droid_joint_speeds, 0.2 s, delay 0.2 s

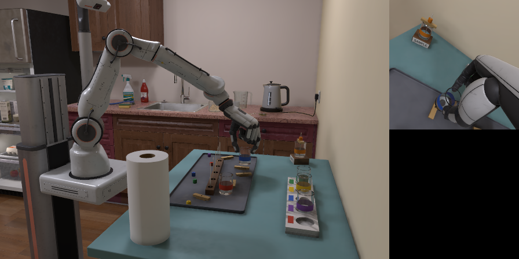R joints -36 17 104 -46 36 49, 608 330 100, 0 0 -100, 100 8 0, 25, tips 21 33 176, 21 98 178, 10 61 91, -14 58 82, -31 59 75. Torso joints 484. Base. Camera 938 -971 486, -39 89 -22, 92 40 0

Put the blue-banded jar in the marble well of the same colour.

[0.49, -0.03, 0.04, 0.51, -0.26, -0.71, 0.92, 0.000, 0.000, 0.000, 0.000, 0.000, 0.000, 0.000, 0.006, -0.007, 0.000, 0.000, 0.000, 0.000, 0.000, 0.000, 0.000, 0.000, 0.000, 0.00]
